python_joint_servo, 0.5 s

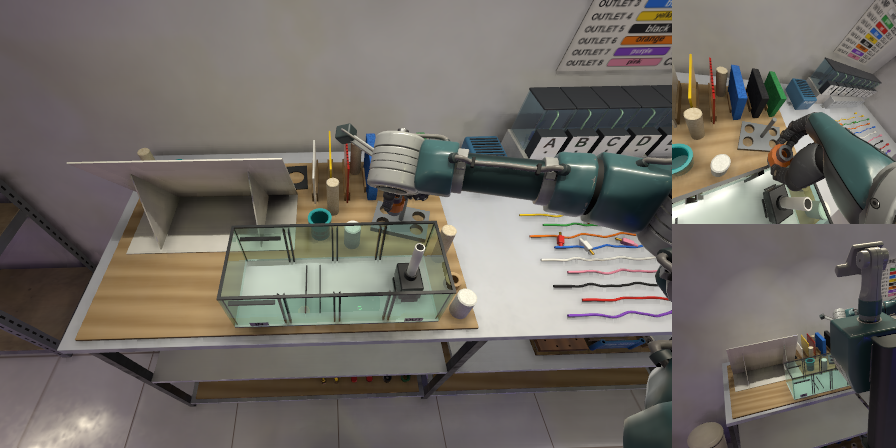R joints 84 40 -97 108 44 -88 115, 576 -121 218, 9 10 -99, 76 -65 1, 28, tips 15 25 124, 24 68 125, 6 69 125, -10 43 56, -22 41 51. Torso joints 774. Base. Head 0 52. Camera 130 -4 709, 62 0 -79, 0 -100 0
arm.servo_j([1.468, 0.700, -1.699, 1.882, 0.775, -1.537, 2.013])
arm.gripper.move(0.028)
arm.move_thumb(0.015, 0.025, 0.124)
arm.move_index(0.024, 0.068, 0.125)
arm.move_middle(0.006, 0.069, 0.125)
arm.move_ring(-0.010, 0.043, 0.056)
arm.move_little(-0.022, 0.041, 0.051)
torso.move(0.774)
base.move(0.000, 0.000, 0.000)
head.move(-0.002, 0.903)

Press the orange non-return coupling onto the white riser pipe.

arm.servo_j([1.500, 0.924, -1.704, 2.201, 0.784, -1.621, 2.062])
arm.gripper.move(0.014)
arm.move_thumb(0.018, 0.048, 0.117)
arm.move_index(0.022, 0.056, 0.122)
arm.move_middle(0.006, 0.059, 0.121)
arm.move_little(-0.021, 0.041, 0.051)
torso.move(0.773)
